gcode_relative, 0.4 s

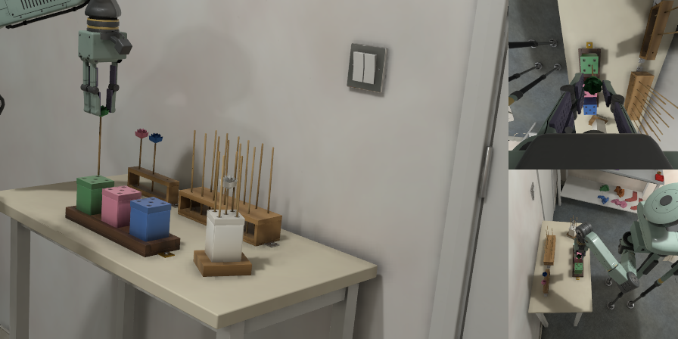R 573 101 248, 2 1 -100, 100 1 2, 31. Base. Camera -317 -1263 520, 68 69 -23, 72 -68 8

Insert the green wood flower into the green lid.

G91 G1 X-4.5 Y-1.8 Z-1.8 A0.0 B0.0 C0.0 S27.4
